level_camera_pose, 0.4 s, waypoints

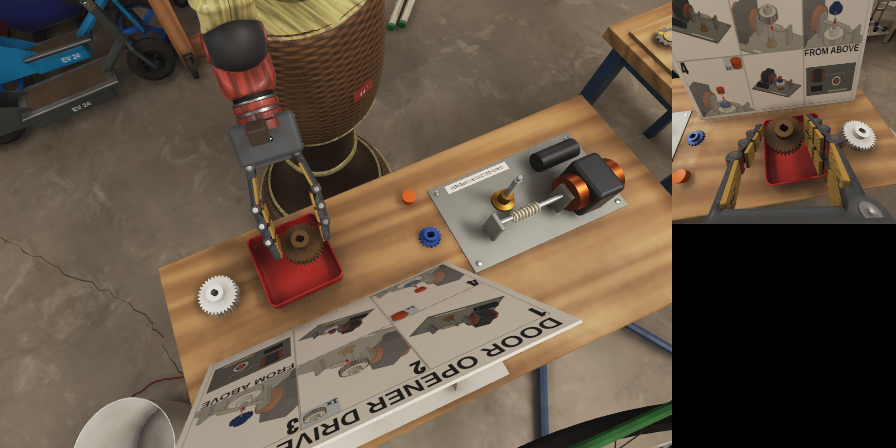R -94 545 213, 22 66 -72, -96 0 -30, 64. Camera 643, -6 92 39, 100 7 0
R477636303522566428404500470064

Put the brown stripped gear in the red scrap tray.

R470640301518566427403499476055
